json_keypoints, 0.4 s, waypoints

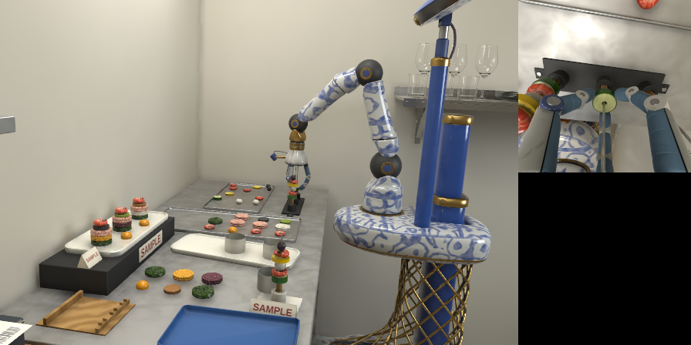R 393 -82 84, 0 0 -100, -38 -93 0, 33, tips 0 -24 147, 21 13 147, -22 13 146. Base. Camera 233 1734 498, 16 -97 -20, -98 -17 4
{"arm": {"points": [393.5, -82.4, 203.6, 403.0, -57.7, 83.6, 383.0, -107.1, 83.6], "thumb": [0.0, -23.9, 147.1], "index": [21.2, 12.8, 146.7], "middle": [-21.6, 13.3, 146.4]}, "base": [0.0, 0.0, 0.000]}

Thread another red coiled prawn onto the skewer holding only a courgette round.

{"arm": {"points": [393.5, -82.3, 210.6, 404.4, -54.4, 90.6, 381.7, -110.3, 90.6], "thumb": [0.0, -27.9, 147.1], "index": [24.2, 14.8, 146.7], "middle": [-23.9, 14.1, 146.4]}, "base": [0.0, -0.5, 0.000]}
